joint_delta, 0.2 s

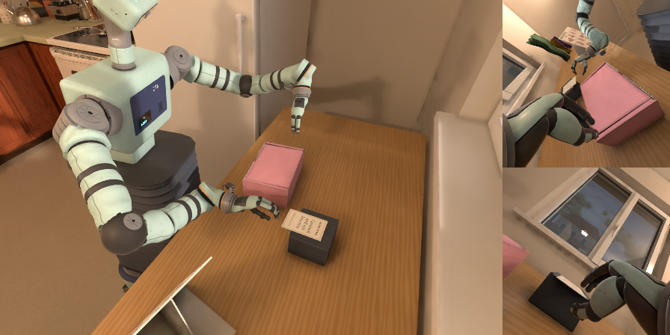R joints 61 51 -87 113 -3 -101 153, 554 -149 861, 78 8 -62, 62 -16 76, 30, tips 13 18 105, 17 60 105, 4 61 105. L joints 54 44 -15 85 122 -115 -12, 549 213 939, 2 0 -100, -13 99 -1, 6, tips 12 -30 105, 18 -49 106, 4 -49 105. Torso joints 213. Base. Camera 676 -692 1497, -24 73 -63, 95 30 -2

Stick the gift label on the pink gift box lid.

R510492502474499523496497t500505499i500499500m500499500 L500500500499500500499499t500500500i500501500m500500500 B500500500
